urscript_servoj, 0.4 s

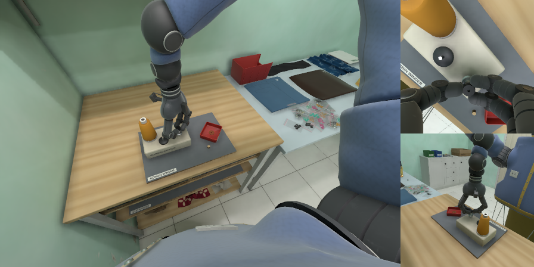R joints 130 19 -121 133 -54 18 -123, 523 -23 92, 0 0 -100, 79 -62 0, 7, tips 0 -17 158, 15 13 159, -15 13 159. Torso joints 515. Camera 130 -21 545, 61 -14 -78, -23 -97 0
servoj([2.2771, 0.3347, -2.1066, 2.3203, -0.9388, 0.3100, -2.1419])
rq_move(243)
set_thumb([0.000, -0.017, 0.158])
set_index([0.015, 0.013, 0.159])
set_middle([-0.015, 0.013, 0.159])
set_torso([0.515])

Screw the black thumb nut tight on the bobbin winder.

servoj([2.2464, 0.3512, -2.0740, 2.3164, -0.9739, 0.3010, -1.3531])
rq_move(255)
set_thumb([0.000, -0.013, 0.157])
set_index([0.015, 0.009, 0.158])
set_middle([-0.015, 0.009, 0.159])
set_torso([0.516])
